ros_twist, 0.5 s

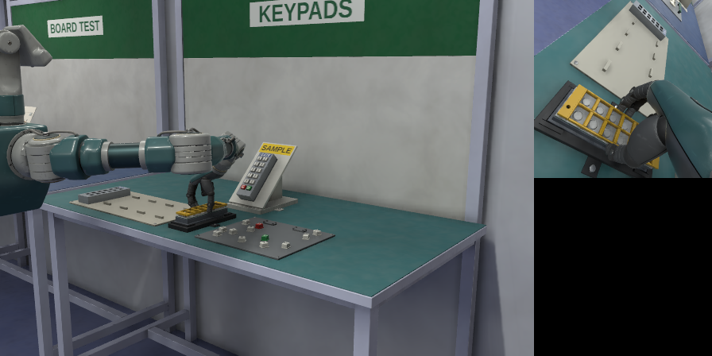R 529 -197 870, 0 1 -100, 0 100 1, 46, tips 15 15 125, 24 76 125, 7 76 125, -11 42 56, -22 41 51. Base. Camera -648 -1428 1300, 76 63 -20, 64 -77 0

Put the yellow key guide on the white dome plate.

twist: {linear: {x: -0.001, y: 0.000, z: -0.005}, angular: {x: 0.00, y: 0.00, z: 0.00}}
gripper: {position: 0.032}
thumb: {thumb_x: 0.000, thumb_y: 0.000, thumb_z: 0.000}
index: {index_x: 0.000, index_y: 0.000, index_z: 0.000}
middle: {middle_x: 0.000, middle_y: 0.000, middle_z: 0.000}
ring: {ring_x: 0.000, ring_y: 0.000, ring_z: 0.000}
little: {little_x: 0.000, little_y: 0.000, little_z: 0.000}
cmd_vel: {linear: {x: 0.000, y: 0.000}, angular: {z: 0.000}}
